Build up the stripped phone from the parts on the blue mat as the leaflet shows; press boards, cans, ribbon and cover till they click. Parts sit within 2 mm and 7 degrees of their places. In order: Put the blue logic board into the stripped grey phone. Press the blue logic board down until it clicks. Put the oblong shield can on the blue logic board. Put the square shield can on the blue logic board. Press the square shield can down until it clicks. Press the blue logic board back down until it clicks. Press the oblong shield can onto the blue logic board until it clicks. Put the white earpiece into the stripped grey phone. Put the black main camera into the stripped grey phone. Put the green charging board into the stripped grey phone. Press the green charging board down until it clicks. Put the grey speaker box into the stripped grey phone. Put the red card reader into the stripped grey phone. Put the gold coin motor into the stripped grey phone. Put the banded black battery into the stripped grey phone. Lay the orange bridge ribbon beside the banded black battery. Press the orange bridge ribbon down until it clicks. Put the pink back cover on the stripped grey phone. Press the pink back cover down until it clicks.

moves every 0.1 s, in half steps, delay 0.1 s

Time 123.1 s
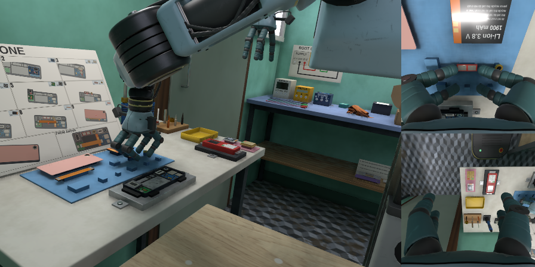C515 R544496495500600500447500415112t519434631i519566631m481566631r481434631e617420503 L464570435500600500553500585028t518522609i519478609m481478609r481522609e480498362

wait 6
L500498496t500495500i500505500m500505500r500495500
hold
Li500505500r500495500
Lt500495500i500505500m500505500r500495500
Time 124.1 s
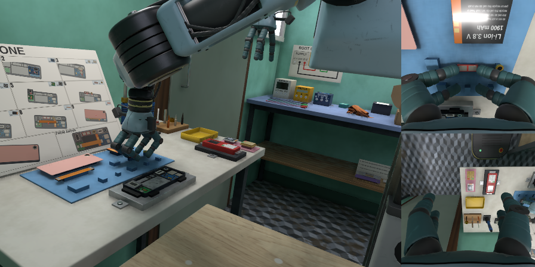C515 R544496495500600500447500415112t519434631i519566631m481566631r481434631e617420503 L464570434500600500553500585021t519518609i519481609m481482609r481518609e480498361

Lt500500501i500500499m500505500r500495500
L501500496m500505500r500495500
Lt500501499m500505500r500495500
Lm500505500r500495500
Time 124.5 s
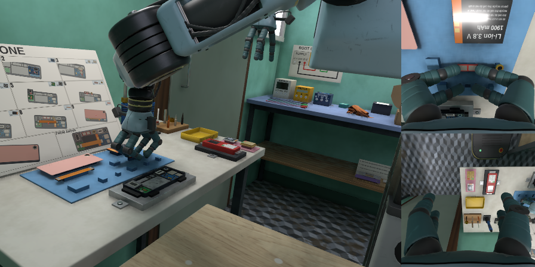C515 R544496495500600500447500415112t519434631i519566631m481566631r481434631e617420503 L464569434500600500553500585021t519518610i519481609m481487609r481513609e480498361

Lm500505500r500495500
Lm500505500r500495500
Lm500505500r500495500
Lt500499500i500501500m500501500r500499500
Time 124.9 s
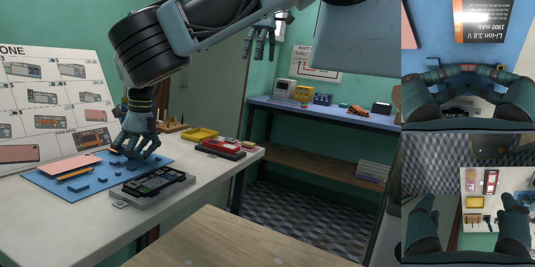C515 R544496495500600500447500415112t519434631i519566631m481566631r481434631e617420503 L464570434500600500553500585021t519518609i519481609m481492609r481508609e480498361

Lt500497499i500504499m500502498r500498498
Lt500495500i500505501m500503500r500497500
Lt500499500i500501500m500502499r500498499
L501498498t500498498i500504497m500504497r500496497
L501494498t500497497i500506495m500505496r500495496
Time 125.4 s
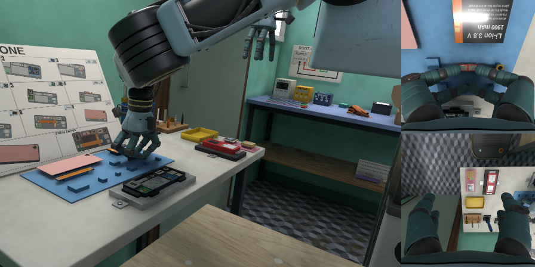C515 R544496495500600500447500415112t519434631i519566631m481566631r481434631e617420503 L464569434500600500553500585020t519518610i519481610m481494610r481506610e480498361

L501488498t500496497m500506496r500494496
L501476496
L504470489i500506497m500505497
L514472465
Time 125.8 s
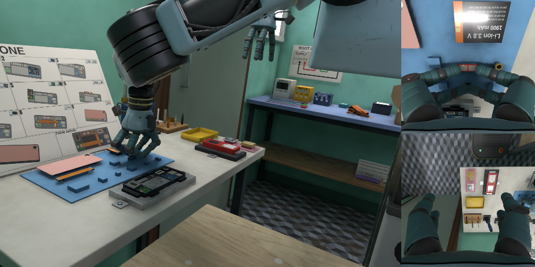C515 R544496495500600500447500415112t519434631i519566631m481566631r481434631e617420503 L464568434500600500553500585020t519518609i519481609m481494609r481506609e480497361

L523480436
L534490408
L539496391
L542498383
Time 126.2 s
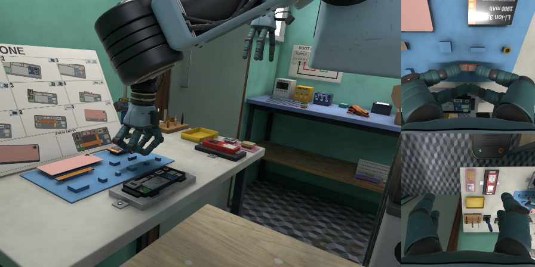C515 R544496495500600500447500415112t519434631i519566631m481566631r481434631e617420503 L468564423499600501553500585020t519518609i519481609m481494609r481506609e478496345

L542500381
L539500391
L535502406
L524508432
